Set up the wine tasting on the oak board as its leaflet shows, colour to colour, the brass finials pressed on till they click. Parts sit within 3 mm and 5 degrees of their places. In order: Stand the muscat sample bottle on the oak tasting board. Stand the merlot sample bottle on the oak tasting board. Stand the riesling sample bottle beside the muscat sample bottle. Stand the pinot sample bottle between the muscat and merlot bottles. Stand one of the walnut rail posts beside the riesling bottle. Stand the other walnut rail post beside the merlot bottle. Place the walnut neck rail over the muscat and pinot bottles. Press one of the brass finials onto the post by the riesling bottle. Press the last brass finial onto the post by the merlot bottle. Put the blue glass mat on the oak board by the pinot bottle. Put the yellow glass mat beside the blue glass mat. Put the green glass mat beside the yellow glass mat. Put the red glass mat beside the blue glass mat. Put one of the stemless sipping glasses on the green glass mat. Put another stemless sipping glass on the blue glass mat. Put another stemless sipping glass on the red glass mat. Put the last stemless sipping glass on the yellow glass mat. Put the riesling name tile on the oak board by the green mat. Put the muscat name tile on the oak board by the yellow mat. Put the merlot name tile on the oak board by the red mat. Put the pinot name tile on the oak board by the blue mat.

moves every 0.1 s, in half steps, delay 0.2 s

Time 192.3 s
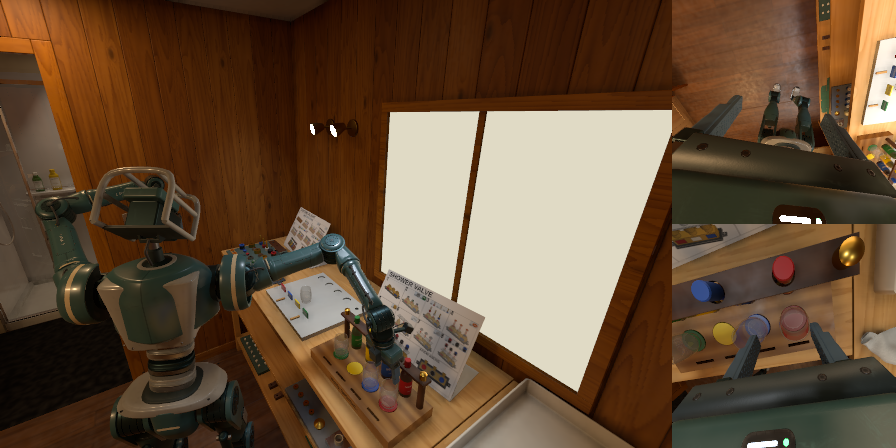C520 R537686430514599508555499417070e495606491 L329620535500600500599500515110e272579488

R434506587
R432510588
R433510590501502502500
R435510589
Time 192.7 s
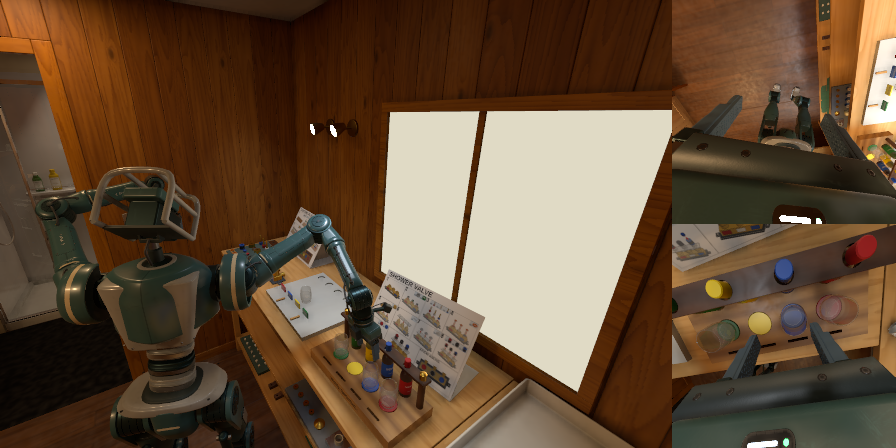C520 R523685449514599508555499417070e482595506 L329620535500600500599500515110e272579488

R434510587
R434508587e417470544
R438508590e412472540
R441508592
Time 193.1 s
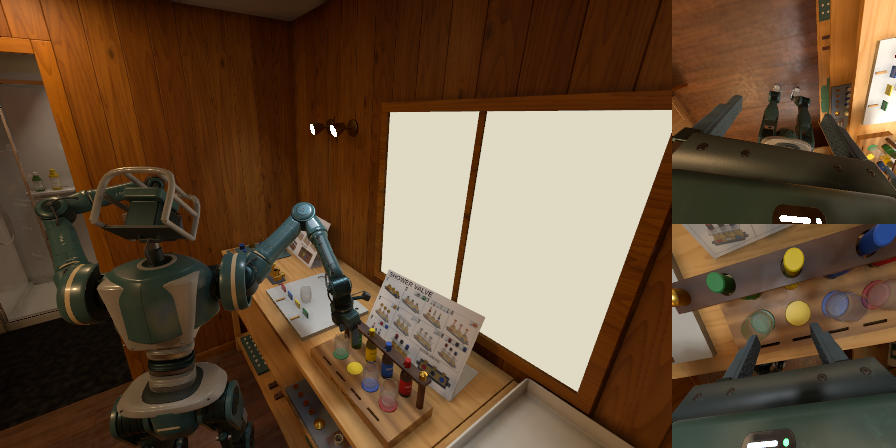C520 R509687468514599508554499416070e465589517 L329620536500600500599500515110e272579488

R442508594
R445508595
R448508595500502500500
R452510598e407496513
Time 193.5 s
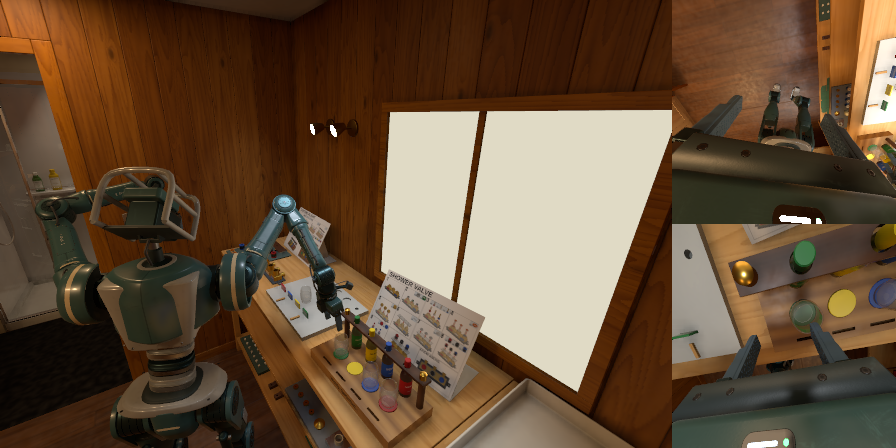C520 R496689488515599508555499416070e444586525 L329620536500600500599500515110e272579488

R455510600
R458508601
R461508602501500502500
R461508602
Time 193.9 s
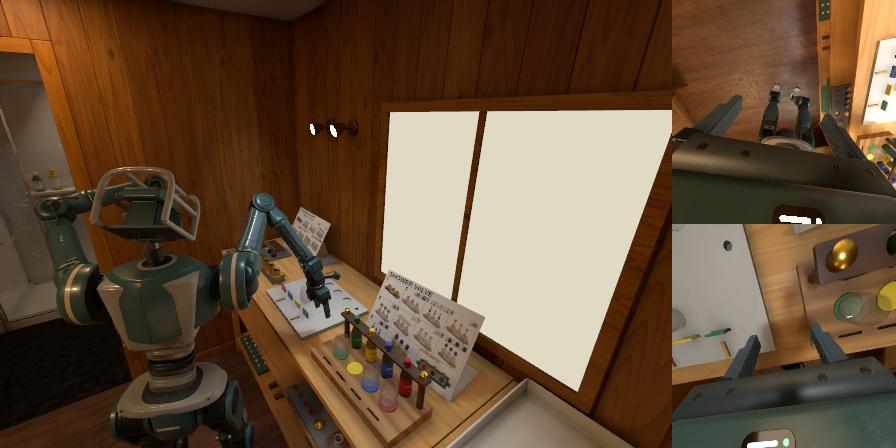C520 R486691510515599508554498416070e424587528 L329620535500600500599500515110e272579488

R463508603
R463508603
R461508602501502502500e455526502
R462508601e461528504
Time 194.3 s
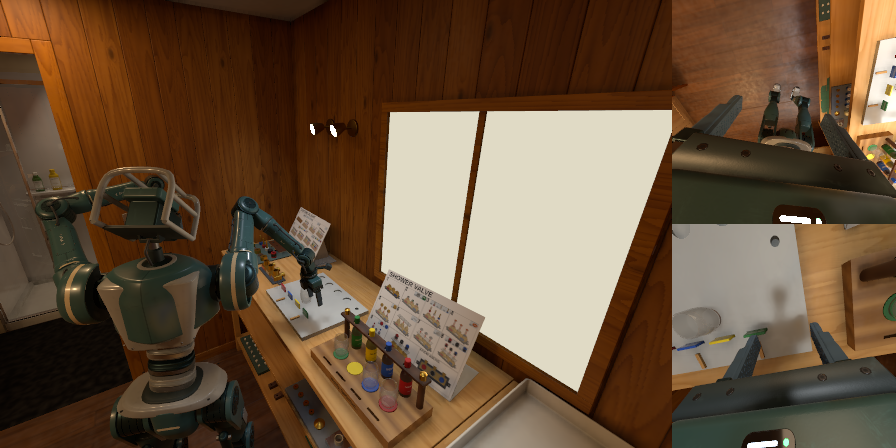C520 R478693533515599508554498416070e409592529 L329620535500600500599500515110e272579488

R463508603e467536507
R464512600e473540508
R466516595e483540510
R476522568e494534510
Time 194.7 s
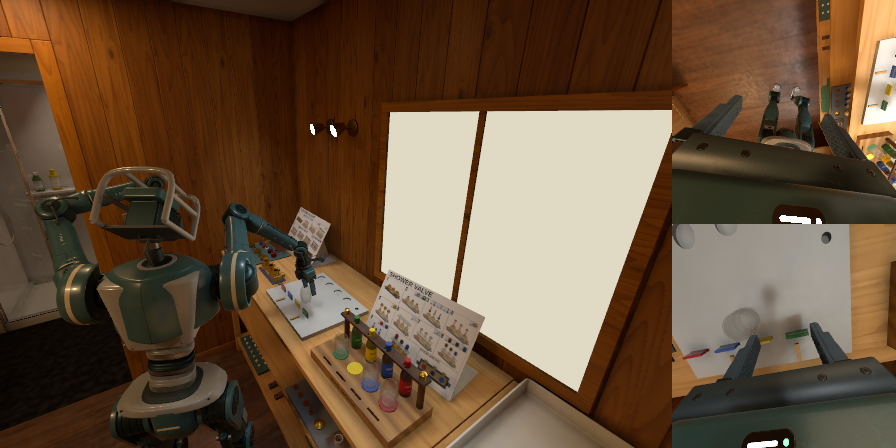C520 R471695555515599508553499415070e402600530 L329620535500600500599500515110e272579488

R486522540e500526509
R495514516e500512504
Re501502502
R500500500
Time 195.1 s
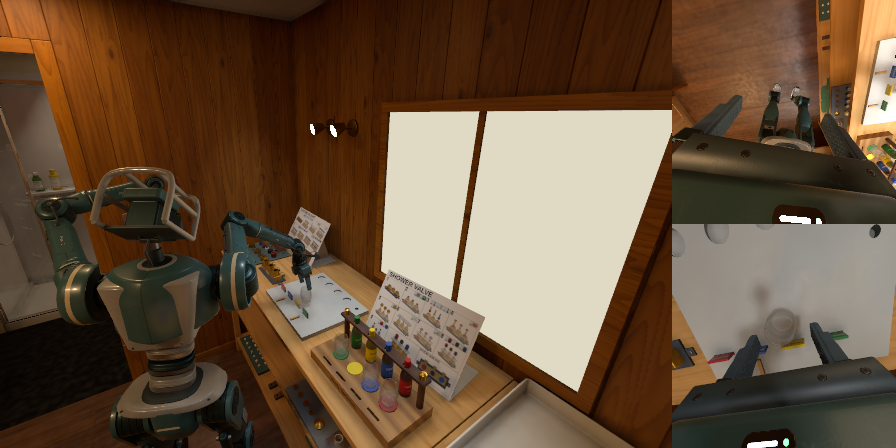C520 R466699568515599508553499415070e401606532 L329620536500600500599500515110e272579488

hold
R500504500
R501518502500502500500
R502536503
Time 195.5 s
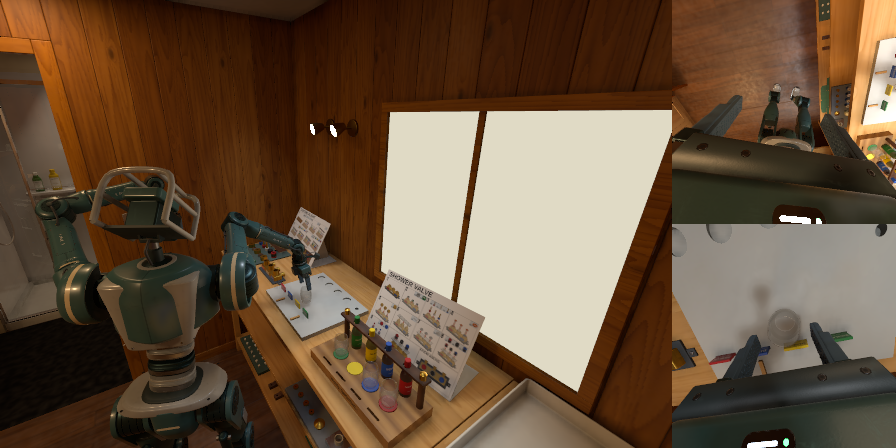C520 R466700568515598509553499415070e401606532 L329620536500600500599500515110e272579488

R502560503
R501572502e518540515
R500560500e516532512
R500538500502500499500e508522507
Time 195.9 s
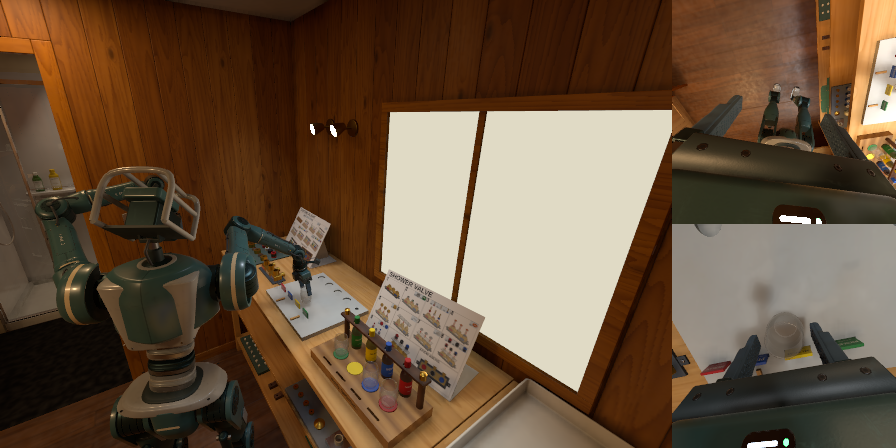C520 R466711569515599508552499415070e404613535 L329620536500600500599500515110e272579488

R500518500e504510503
hold
R500500500
hold
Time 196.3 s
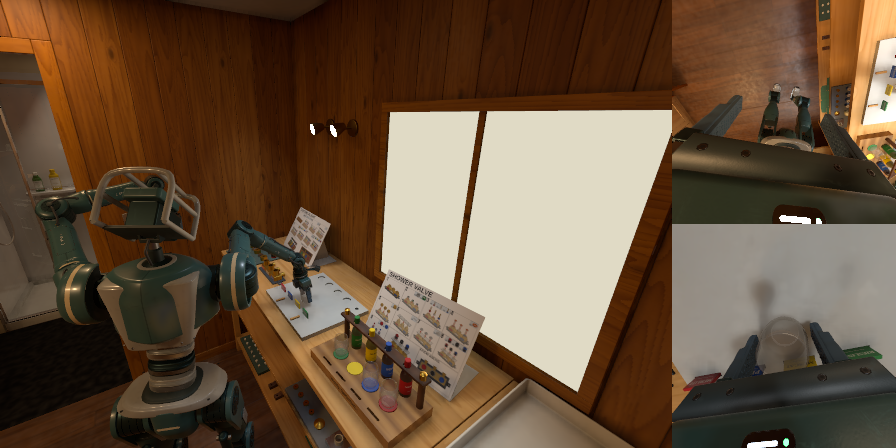C520 R466716569516598509552499415070e405616536 L329620536500600500599500515110e272579488

R500500500500500500483
hold
hold
hold
R500498500500500500492
